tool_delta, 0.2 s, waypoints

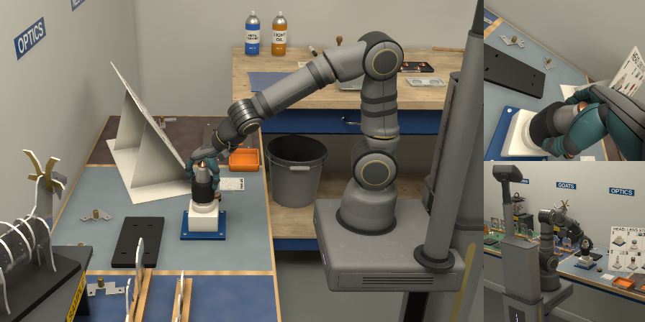R -82 668 1152, 2 100 -1, -87 2 49, 51, tips 14 9 105, 17 73 105, 3 72 105. Base. Camera 1648, 1 47 88, 100 -1 0

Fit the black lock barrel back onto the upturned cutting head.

R501501500498501578485t502516499i500487499m500493499 B500500500
